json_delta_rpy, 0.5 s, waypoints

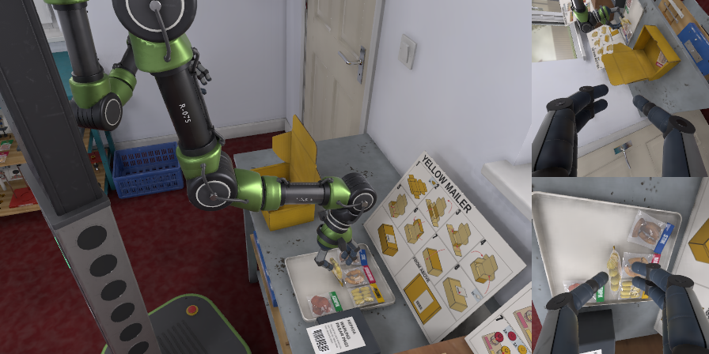R 387 -382 79, 18 -5 -98, 95 -26 19, 32, tips 0 -25 145, 12 24 146, -12 23 147. L 388 235 356, 36 -83 -42, -2 44 -90, 34, tips 0 26 145, 12 -25 147, -12 -25 147. Base. Camera -201 -859 977, 47 62 -63, 79 -62 -3

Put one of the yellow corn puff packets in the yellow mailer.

{"right": {"position": {"x": 0.8, "y": -0.2, "z": -17.9}, "rotation": {"roll": 0.0, "pitch": 0.0, "yaw": 0.1}, "thumb": {"thumb_x": 0.0, "thumb_y": 0.3, "thumb_z": -0.2}, "index": {"index_x": 0.0, "index_y": -0.4, "index_z": 0.1}, "middle": {"middle_x": 0.0, "middle_y": 0.4, "middle_z": 0.1}}, "left": {"position": {"x": -0.5, "y": -0.1, "z": 0.1}, "thumb": {"thumb_x": 0.0, "thumb_y": -0.3, "thumb_z": -0.1}, "index": {"index_x": 0.0, "index_y": 0.6, "index_z": -0.2}, "middle": {"middle_x": 0.0, "middle_y": 0.7, "middle_z": -0.6}}, "base": {"forward": 0.0, "left": -0.1, "turn_left": 0.0}}
